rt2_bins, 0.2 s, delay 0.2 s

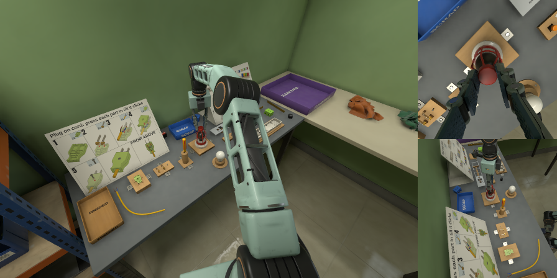R 701 0 950, -1 0 -100, -4 -100 0, 28. Camera 0 117 1520, 71 -16 -68, -22 -97 0

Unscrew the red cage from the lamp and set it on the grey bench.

0 129 128 132 129 127 139 255
